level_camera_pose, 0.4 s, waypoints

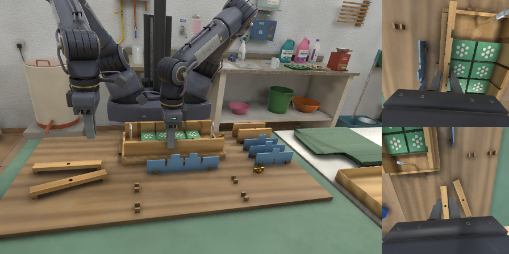R -248 311 573, 0 100 0, 22 0 -98, 17. L -38 371 650, 0 100 0, -21 0 98, 20. Base. Camera 452, 3 43 90, 100 -7 0
R438578393500600500522500402017 L491593412500600500479500598020 B500500500

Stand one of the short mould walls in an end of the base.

L492587413500600500479500598020
